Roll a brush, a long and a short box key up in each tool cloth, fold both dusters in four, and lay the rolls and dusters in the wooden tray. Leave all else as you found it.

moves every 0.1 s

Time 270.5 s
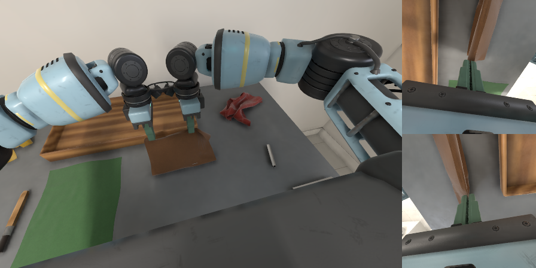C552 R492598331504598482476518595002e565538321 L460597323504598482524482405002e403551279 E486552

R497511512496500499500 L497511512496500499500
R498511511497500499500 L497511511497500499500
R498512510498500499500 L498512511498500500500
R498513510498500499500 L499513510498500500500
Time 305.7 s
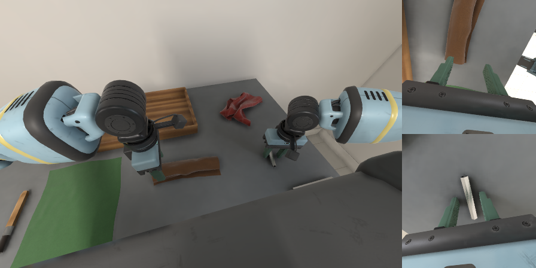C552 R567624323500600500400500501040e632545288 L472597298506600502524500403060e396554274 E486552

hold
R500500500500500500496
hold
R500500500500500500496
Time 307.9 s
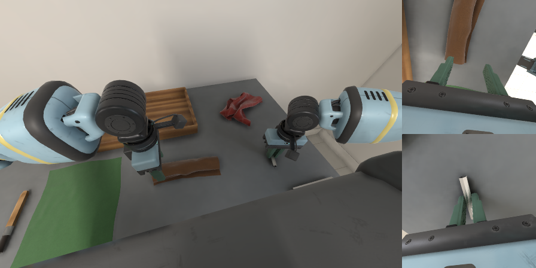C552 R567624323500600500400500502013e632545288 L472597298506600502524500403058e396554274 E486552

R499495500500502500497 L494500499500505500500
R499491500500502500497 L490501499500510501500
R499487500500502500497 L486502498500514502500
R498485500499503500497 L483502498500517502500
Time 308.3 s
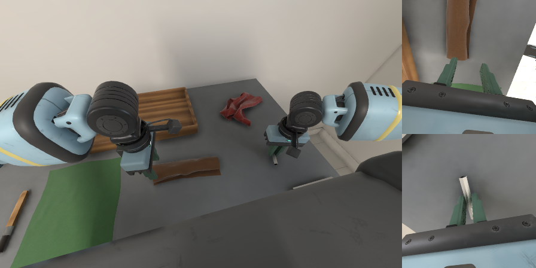C552 R567620323500600500400500505013e632545287 L467597297505600501507501400046e393554272 E486552

R497485500499503500497 L482502498500517501500
R496486500500503500497 L482502498500517502500
R494487499500504500497 L483502498500517502500
R488489499500507500497 L484502499500516502500
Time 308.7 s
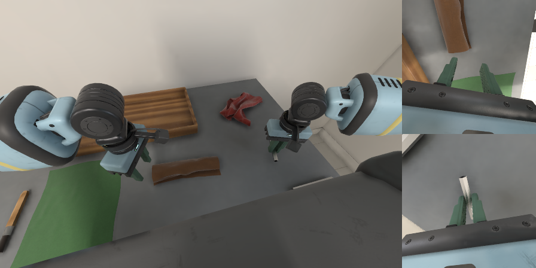C552 R564614323500600500401500511013e632543287 L459598296503600500481501402046e388553268 E486552

R479489498500512500497 L487503499500514501500
R472490498499516500506 L488503499500512501500
R468492497499517500500e481493523 L489503500500511501500
R466493497500517500500 L489503500500511501500e494496495
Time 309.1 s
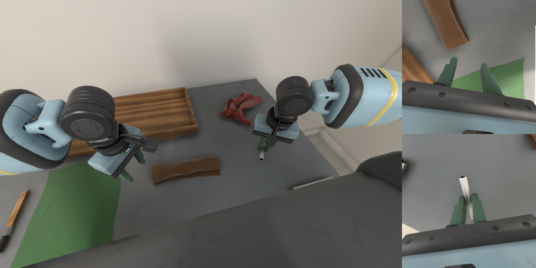C552 R552610321500600499406500534013e625541295 L454599296501600500463500407046e385553264 E486552

R466493497500517500500 L490503500500512501500
R465493497500518501500 L491503501500513501500
R465494496500518500500 L493504500500513500500
R466494497500517500500 L493504500500514500500
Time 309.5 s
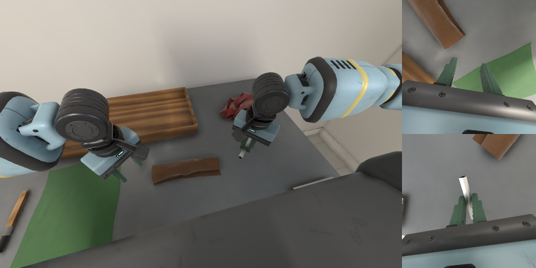C552 R536607320500600500418500558013e613540306 L450600296500600499445500416046e382553262 E486552

R466495497500517500500 L493504501500514500500
R464496496499517501500 L493504501500514500500
R463498496499517501500e466497517 L493505501500516500500
R462501496500517500500e464497516 L492505502500517500500
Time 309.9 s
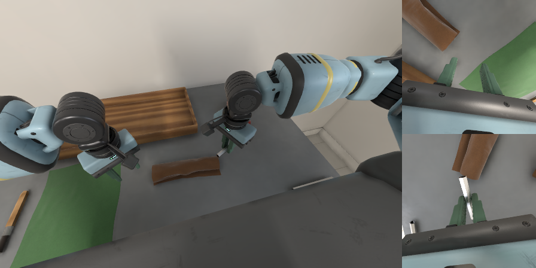C552 R520606318499600500436500577013e599539314 L447603296500600499427499432046e380553260 E486552

R461503495500516500500e461500515 L492506502500517500500
R461504495500516500500 L492506501500517500500
R461504495500516500500 L492506501500517500500
R461503495500516500500 L492505502501517500500
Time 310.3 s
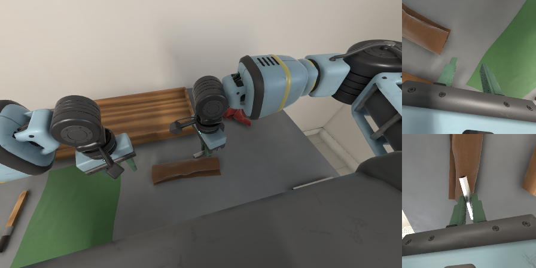C552 R503607316500600500457500590013e581540319 L443605297499600500412499453046e379554258 E486552

R461504495500516500500 L492507502500517500500
R465503496500514501500 L493506501500515500500
R473503496500510501500 L495504501500512500500
R484502498500506500500e483498500 L497502501500508500500
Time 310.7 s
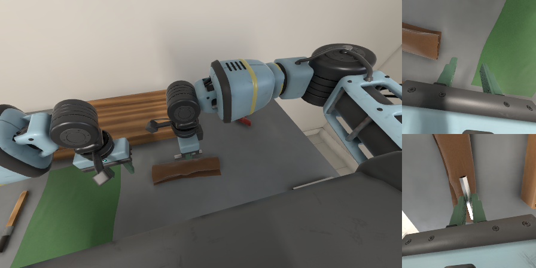C552 R489609314500600500474500597013e567542321 L441607297499600500404499472046e377555256 E486552

R494500499500503500500
hold
hold
hold
L500500500 B500501500
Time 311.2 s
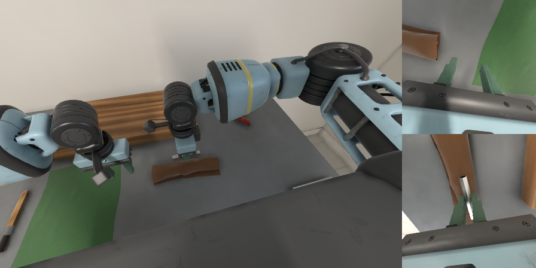C552 R488609314499600500476500597013e565541321 L440608298499600500404499474046e377555256 E486552

B500504500
B500507500
B500511500
R499500500 B500515500
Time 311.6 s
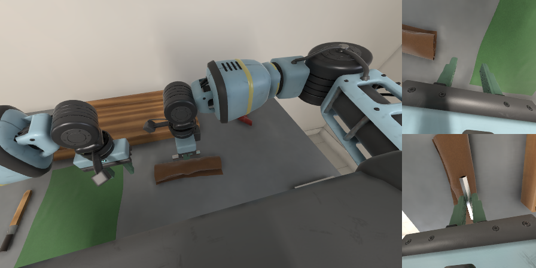C552 R488609314499600500476500597013e565541321 L440608298499600500404499474046e377555256 E486552

B500519499
B500522499
B500525499
B500528500
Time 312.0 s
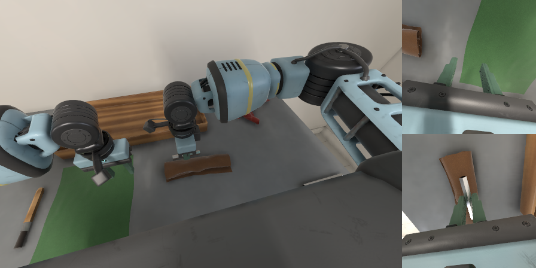C552 R488609314499600500476500597013e565541321 L440608298499600500404499474046e377555256 E486552

B500530500
B501532499
B501534499
B500536499
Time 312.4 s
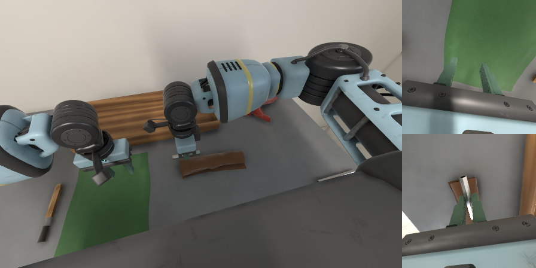C552 R488609314499600500476500597013e565541321 L440608298499600500404499474046e377555256 E486552

B500537499
B500538499
B500538499
B500538499
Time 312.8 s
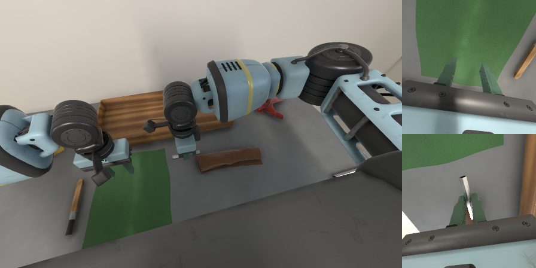C552 R488609314499600500476500597013e565541321 L440608298499600500404499474046e377555256 E486552

B500537499
B500536499
B501535500
B501534500
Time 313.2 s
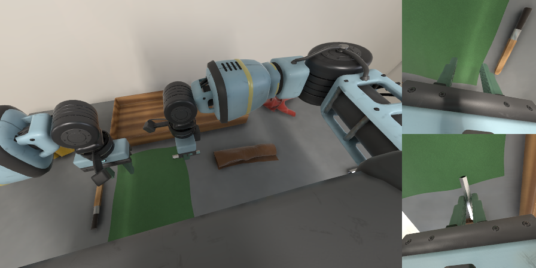C552 R488609314499600500476500597013e565541322 L440608298499600500404499474046e377555256 E486552

B500532499
B500529499
B500527499
B500524500
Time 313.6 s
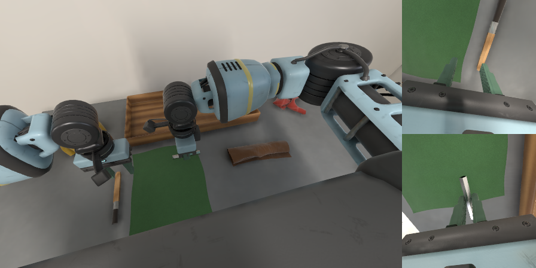C552 R489609314499600500476500597013e565541321 L440608298499600500404499474046e377555256 E486552

B500520500
B500517500
B500514499
B500510499
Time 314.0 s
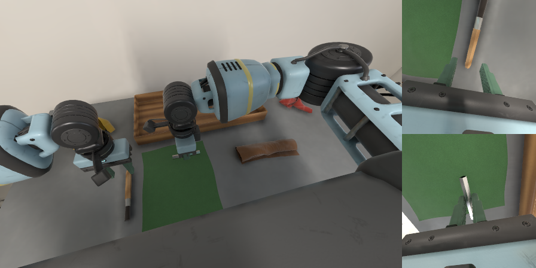C552 R489609314500600500476500597013e565541321 L441608298499600500404499474046e377555256 E486552

B500506500
hold
hold
hold
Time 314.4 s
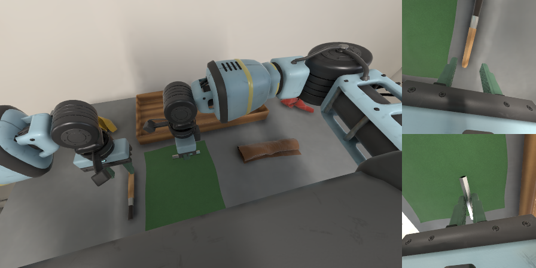C552 R488609314499600500476500597013e565541321 L440608298499600500404499474046e377555256 E486552

hold
hold
R499504500 L500504499
R499508500 L501508498
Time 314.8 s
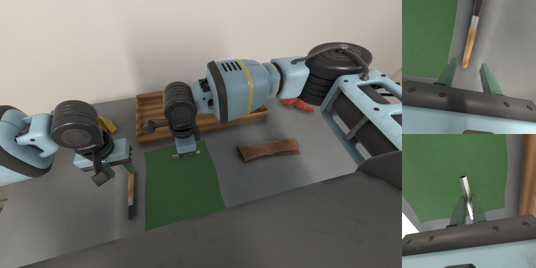C552 R488610314499600500476500597013e565542321 L441609298499600500404499474046e377555256 E486552

R498512500500499500500 L502513497
R497515500 L502516497
R498517500500499499500 L501518497500501499500
R499517501 L501518498
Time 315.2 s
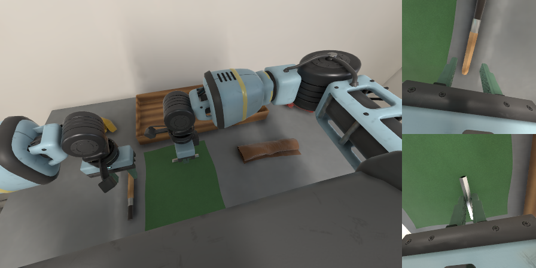C552 R487616314500600500475500597013e563546321 L441615296500600500403500474046e377559255 E486552

R499517500 L500518499
R500517500 L500517500
R500513500 L500514500
R500510500 L501510500
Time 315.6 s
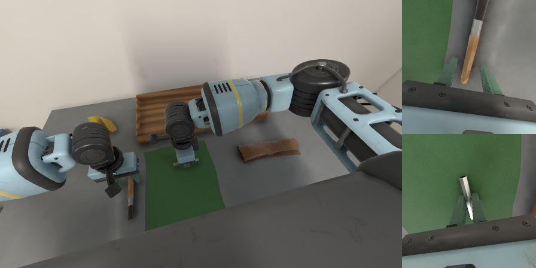C552 R487623314500600500474500597013e562550321 L441622296500600500403500474046e378562254 E486552

L500505499
L500502499
L500500500
hold
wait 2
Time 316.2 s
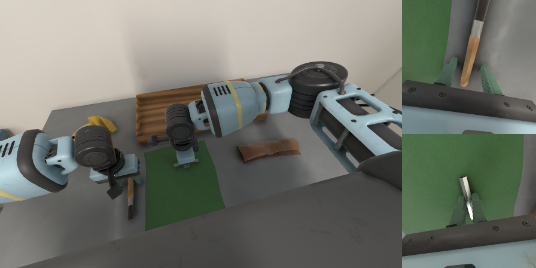C552 R487624314500600500474500597013e562550321 L441624296500600500403500474046e378563254 E486552

R500500500500500500523 L500500500500500500496
hold
L500500500500500500496
hold
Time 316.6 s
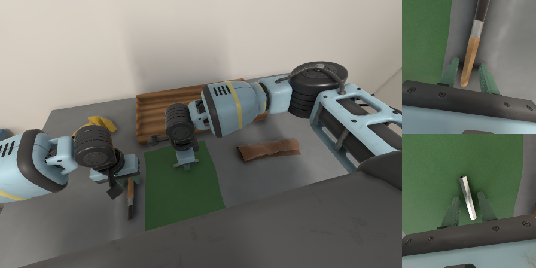C552 R487624314500600500474500597036e562550321 L441624296500600500403500474039e378563254 E486552

L500500500500500500496
hold
L500500500500500500496
hold
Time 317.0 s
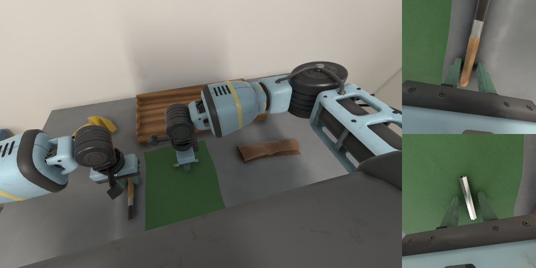C552 R487624314500600500474500597036e562550321 L441624296500600500403500474031e378563254 E486552

L500500500500500500496
hold
L500500500500500500496
hold
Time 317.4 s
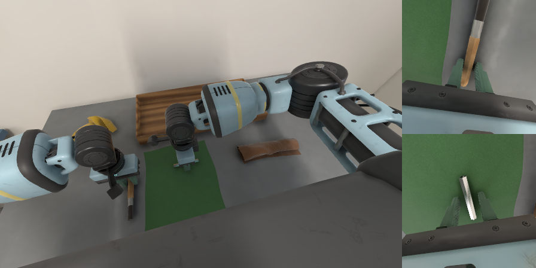C552 R487624314500600500474500597036e562550321 L441624296500600500403500474023e378563254 E486552

L500500500500500500496
hold
L500500500500500500496
hold
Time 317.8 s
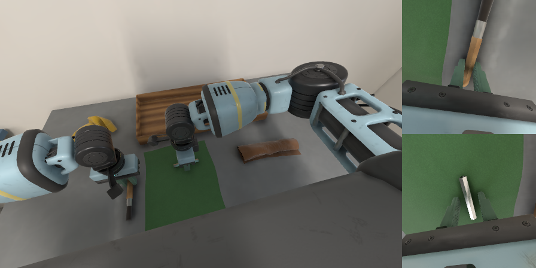C552 R487624314500600500474500597036e562550321 L441624296500600500403500474017e378563254 E486552

L500500500500500500496
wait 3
R501489500500500500509 L500493500
R504477500e507484501 L501485501
R517469503e520478501 L503480501501500500500
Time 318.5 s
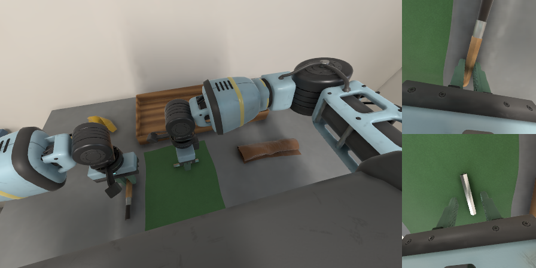C552 R488619314500600500474500597045e563547321 L441621296500600500403500474017e378561254 E486552

R530469506500500501500e534480499 L505481500501499500500
R536477507 L506485501500493500500
R536486507 L506491502500488501500
R534492507 L507496501499484501500
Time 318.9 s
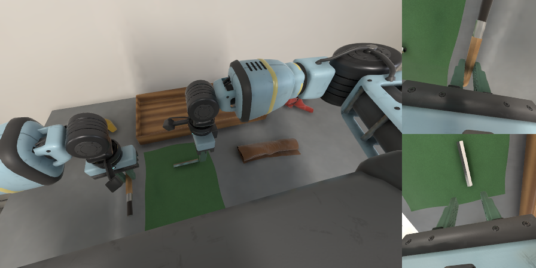C552 R502609317499600500474500597045e579541320 L444615297500600501406500465017e378559256 E486552

R532492507 L507495501500482500500
R531493506 L508496501500482500500
R533494505e532494489 L509497501500483500500
R541496506e538494485 L508497501500485500500
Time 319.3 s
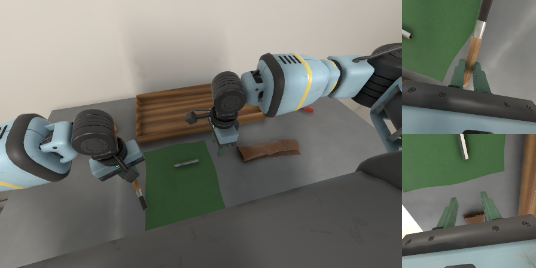C552 R517606320499600500474500597045e594539316 L447613297499600500419500441017e381560259 E486552

R549498507 L506498501500488500500e503498505
R553500506 L506499501500490500500
R553498507 L506498502500490500500
R553501506 L506499501500490500500
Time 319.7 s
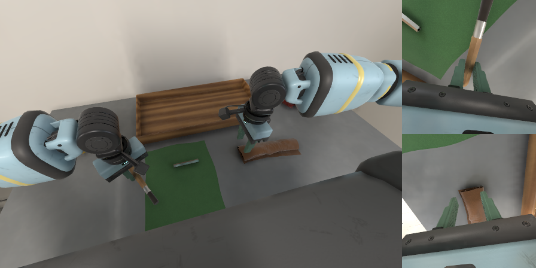C552 R539605323499600500474500597045e614539305 L450612298500600500430500428017e383560261 E486552

R553500507 L505499501500490500500
R553500507 L506499501500490500500
R553500506501500499500 L506499501500490500500
R554500506 L506500502500489500500
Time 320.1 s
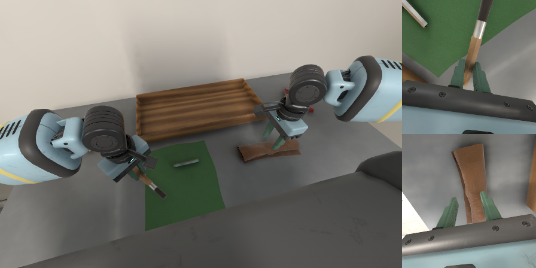C552 R563605326499600500474500597045e631541289 L453611298499600500442500418017e385560263 E486552

R553500506 L506500502500489500500
R553500507 L507500502500490500500
R553500507 L508500502500490500500
R554500507 L508501502500490500500
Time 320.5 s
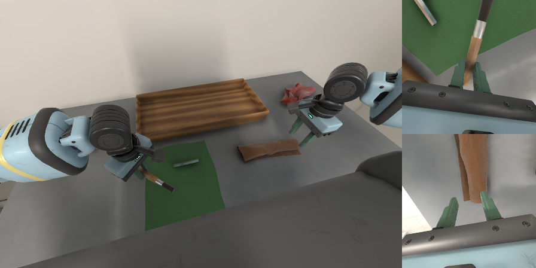C552 R587605329500600500474500597045e640543273 L456611299499600500457500410017e387561265 E486552

R554501506 L509501502500490500500
R553502501 L509501503500489500500
R553504496 L510502504500487500500
R552506491e508506469 L512503504500486500500e505503505
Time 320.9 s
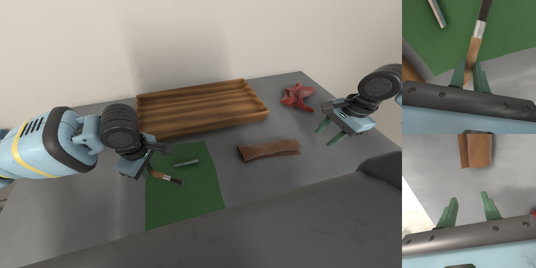C552 R610606329500600500474500597045e645544260 L460612301499600500473500404017e391563268 E486552

R551507488 L513503505500485500500
R551508487 L513503505500485500500
R552508486 L512503505500485500500
R551507486 L512503505500485500500
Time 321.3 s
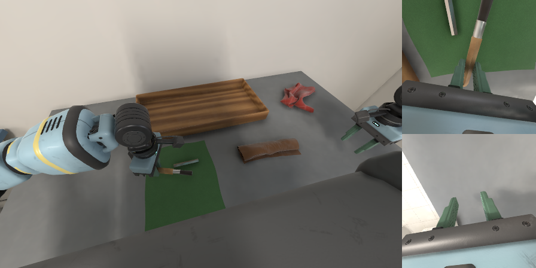C552 R633609323499600500474500597045e647546248 L465613303499600500496500400017e396564271 E486552

R551508486e502504481 L513503504500485500500
R551508486e501506484 L513503504500485500500
R550508487 L512503505500486500500
R541506489 L509503504500489500500
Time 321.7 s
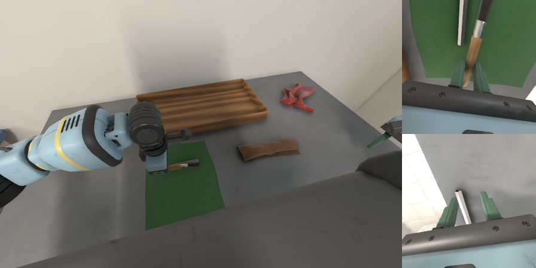C552 R656613318499600500474500597045e648548242 L471615305499600500518500402017e401567274 E486552

R529504492 L507502502500492500500
R514502496 L504501501500495500500
R504501499
hold
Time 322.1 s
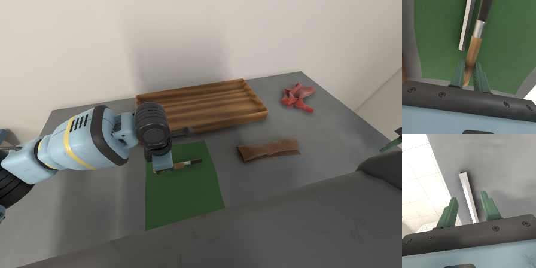C552 R664615315500600500474500597045e648547241 L473616306499600500527500404017e403568275 E486552

hold
R499503500 L499502500
R498507499501499500500 L499505500
R497511497 L499508501500501499500
R498513496500499499500 L500510501
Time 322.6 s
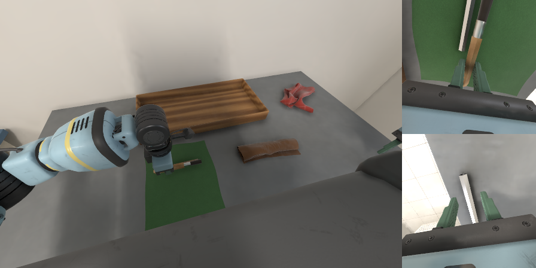C552 R663617315500600500473500596045e648547240 L472618306500600500526500403017e403569274 E486552

R499515498 L500511501
R499515499 L500512500
R499512500 L500510500
R500509500 L500507500
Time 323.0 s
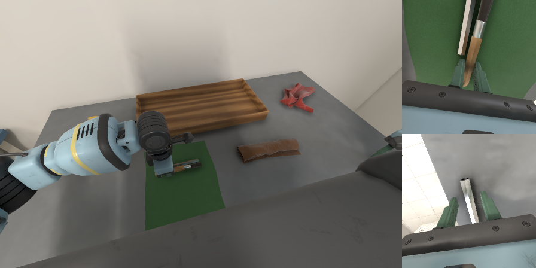C552 R662624314501600500473500596045e648547241 L472623306500600500526500403017e403571273 E486552

R500505500
L500501500
hold
hold
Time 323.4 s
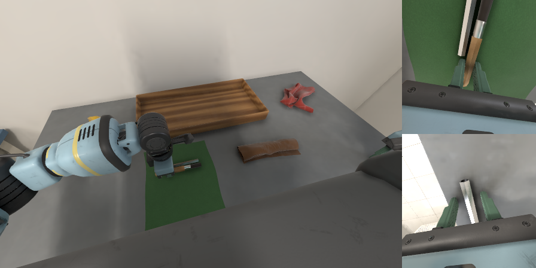C552 R662625314501600500473500596045e648547241 L472624306500600500526500403017e403571273 E486552

R500500500500500500495 L500500500500500500513
hold
R500500500500500500495
hold
